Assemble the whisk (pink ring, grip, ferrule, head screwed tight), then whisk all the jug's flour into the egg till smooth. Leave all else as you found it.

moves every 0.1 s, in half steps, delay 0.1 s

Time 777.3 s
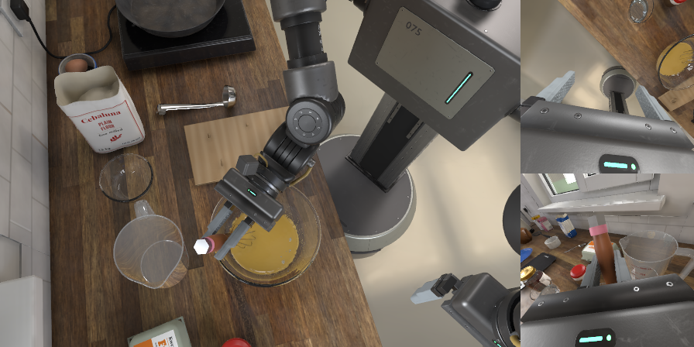C565 R485656288439526425423500563024e515588379 L568631255500600500431500572110e618571294

R596498511e554498463
R590500460e555520448
R560500420e532542448
R506502406e489552466
R456502416
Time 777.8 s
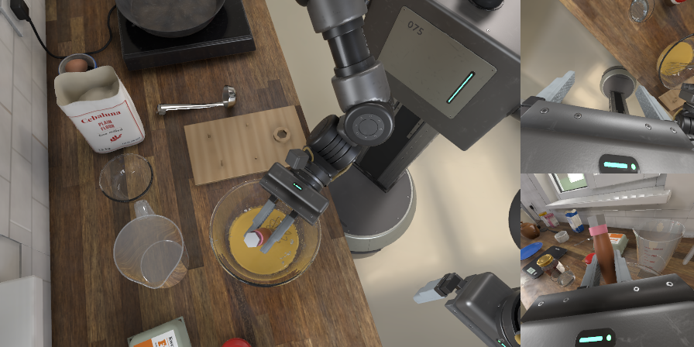C565 R505655286438526426423500564024e525590371 L569631255500600500431500572110e619571294

R418500456e471510509
R403498504e486476526
R423494556e480458544
R459494592
R514496595
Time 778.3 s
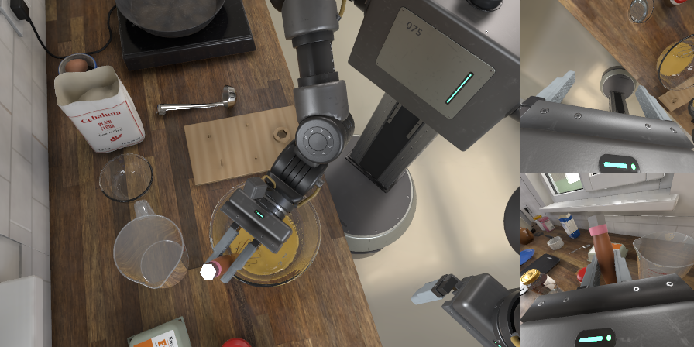C565 R487656279438525425423500564024e519590374 L569631255500600500431500572110e618571294

R558500577e517476511
R589500527e538500475
R597498475e540524453
R568500430e531538450
R523502406
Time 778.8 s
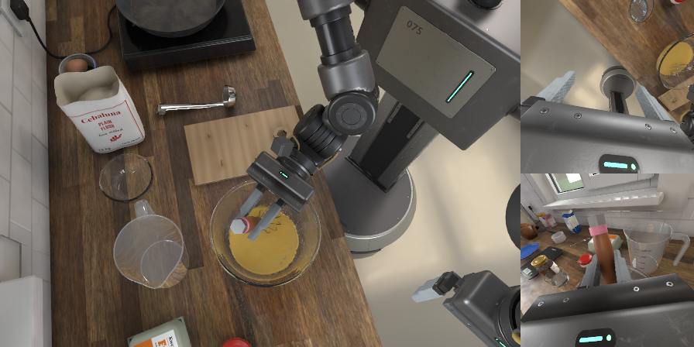C565 R501655292439526425423500563024e522587374 L569631255500600500431500572110e618571294

R465500413
R425498441e472520500
R405498492e467492525
R411496542e471468543
R450496583e476454551
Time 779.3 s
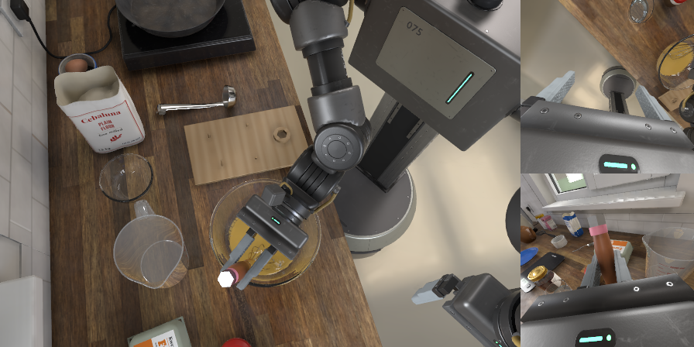C565 R492656275438526426423500564024e520593370 L568631255500600500431500572110e618571294

R498496599
R550498582
R586498543e533492486
R595498486e528524460
R582500446e534536449
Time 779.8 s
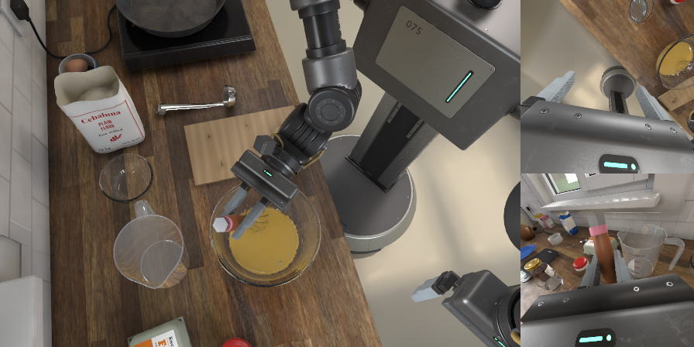C565 R495655295439526425423500563024e521585378 L569631255500600500431500572110e618571294

R547502455
R517500483
hold
hold
hold
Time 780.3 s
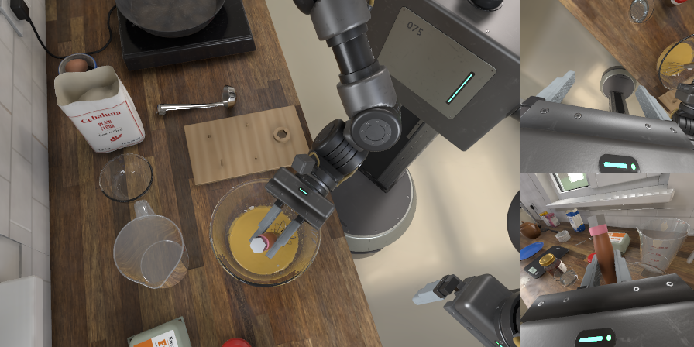C565 R506655287438525426423500564024e526589370 L569631255500600500431500572110e619571294

hold
R502498499
R502498499
hold
hold
